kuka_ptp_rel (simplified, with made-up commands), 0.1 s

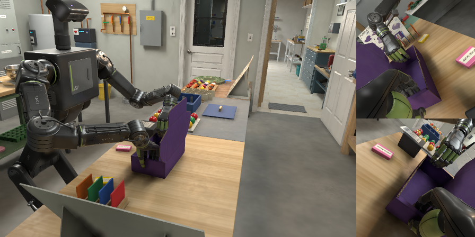R joints 58 43 -73 91 96 -59 -52, 457 -120 48, -1 0 -100, 3 100 0, 4, tips 17 39 123, 23 58 124, 4 58 124, -12 58 121, -27 57 109. L joints 33 28 -26 97 75 -91 -53, 446 128 88, 0 -6 -100, -2 100 -6, 30, tips 15 -25 125, 21 -69 125, 4 -70 125, -13 -71 122, -27 -71 109. Torso joints 446. Base. Camera 853 -1035 617, -26 90 -34, 96 28 3

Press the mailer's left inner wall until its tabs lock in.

R: PTP_REL {A1 0.00, A2 -0.03, A3 0.00, A4 -0.06, A5 0.02, A6 -0.01, A7 -0.03}
R: GRIP(0.0)
L: PTP_REL {A1 1.83, A2 -0.43, A3 -0.44, A4 -3.33, A5 1.01, A6 -0.97, A7 -3.09}
L: GRIP(29.2)
L: SET_ring({ring_x 0.9, ring_y 1.1, ring_z -0.2})
